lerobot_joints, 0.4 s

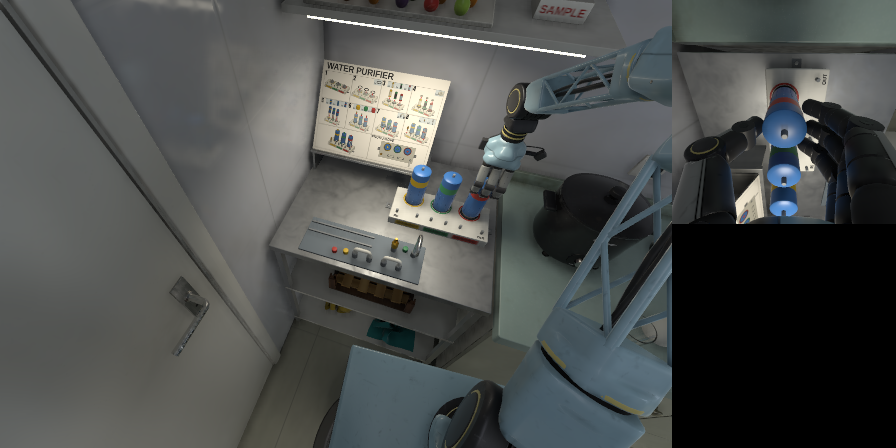R joints 23 41 26 95 -22 50 -161, 767 -57 983, 0 0 -100, -99 12 0, 54, tips 0 -39 176, 30 32 178, 0 38 178, -30 32 178. Torso joints 532. Base. Camera 11 222 1674, 57 15 -81, 25 -97 0
{"j1.pos": 23.0, "j2.pos": 40.6, "j3.pos": 26.4, "j4.pos": 94.7, "j5.pos": -22.4, "j6.pos": 49.9, "j7.pos": -160.7, "grip.pos": 35, "thumb_x.pos": 0.0, "thumb_y.pos": -38.8, "thumb_z.pos": 176.3, "index_x.pos": 30.3, "index_y.pos": 31.9, "index_z.pos": 177.9, "middle_x.pos": 0.0, "middle_y.pos": 38.3, "middle_z.pos": 178.4, "ring_x.pos": -30.3, "ring_y.pos": 31.8, "ring_z.pos": 178.3, "t1.pos": 532.1, "forward.pos": 0.0, "left.pos": 0.0, "turn_left.pos": 0.0}

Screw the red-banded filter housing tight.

{"j1.pos": 16.8, "j2.pos": 39.2, "j3.pos": 17.5, "j4.pos": 94.5, "j5.pos": -14.7, "j6.pos": 48.9, "j7.pos": -128.2, "grip.pos": 24, "thumb_x.pos": 0.0, "thumb_y.pos": -5.4, "thumb_z.pos": 164.0, "index_x.pos": 30.3, "index_y.pos": 17.1, "index_z.pos": 173.8, "middle_x.pos": 0.0, "middle_y.pos": 19.5, "middle_z.pos": 173.9, "ring_x.pos": -30.3, "ring_y.pos": 16.1, "ring_z.pos": 173.1, "t1.pos": 532.0, "forward.pos": 0.1, "left.pos": 0.0, "turn_left.pos": 0.0}
